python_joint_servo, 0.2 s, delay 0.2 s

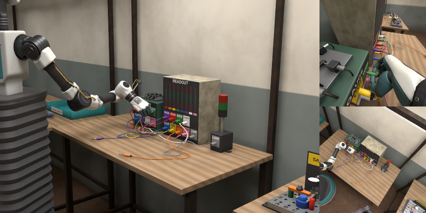R joints 20 25 69 -24 -82 127, 476 -572 944, 45 -28 -85, -52 -85 0, 1, tips 16 36 105, 18 58 108, 7 45 63, -10 43 56, -22 42 51. Torso joints 457. Base. Camera -1397 -1388 1435, 91 37 -21, 37 -93 0
arm.servo_j([0.355, 0.434, 1.208, -0.413, -1.429, 2.213])
arm.gripper.move(0.001)
arm.move_thumb(0.016, 0.036, 0.105)
arm.move_index(0.018, 0.058, 0.108)
arm.move_middle(0.007, 0.045, 0.063)
arm.move_ring(-0.010, 0.043, 0.056)
arm.move_little(-0.022, 0.042, 0.051)
torso.move(0.457)
base.move(0.000, 0.000, 0.000)

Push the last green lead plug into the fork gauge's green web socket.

arm.servo_j([0.442, 0.419, 1.072, -0.445, -1.366, 2.227])
arm.gripper.move(0.000)
arm.move_thumb(0.021, 0.062, 0.087)
arm.move_index(0.024, 0.033, 0.089)
arm.move_middle(0.007, 0.045, 0.062)
arm.move_little(-0.021, 0.042, 0.051)
